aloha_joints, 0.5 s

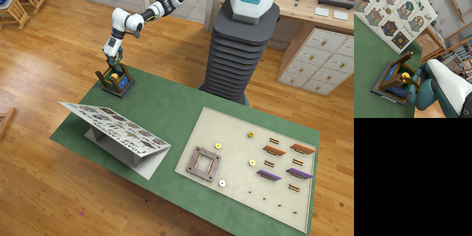R joints 16 53 93 40 -66 7, 510 -549 145, 6 -15 -99, 99 -11 7, 2, tips 18 34 106, 19 57 108, 7 45 62, -10 43 56, -22 42 51. Torso joints 352. Base. Camera 1000 66 823, -41 -23 -88, -42 91 -4
[0.282, 0.923, 1.615, 0.700, -1.148, 0.121, 0.02, 0.018, 0.034, 0.106, 0.019, 0.057, 0.108, 0.007, 0.045, 0.062, -0.010, 0.043, 0.056, -0.022, 0.042, 0.051, 0.352, 0.000, 0.000, 0.000]

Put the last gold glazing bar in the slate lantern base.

[0.283, 0.928, 1.594, 0.750, -1.132, 0.121, 0.00, 0.019, 0.041, 0.103, 0.020, 0.049, 0.104, 0.007, 0.044, 0.063, -0.010, 0.044, 0.056, -0.021, 0.042, 0.050, 0.352, 0.000, 0.000, 0.000]
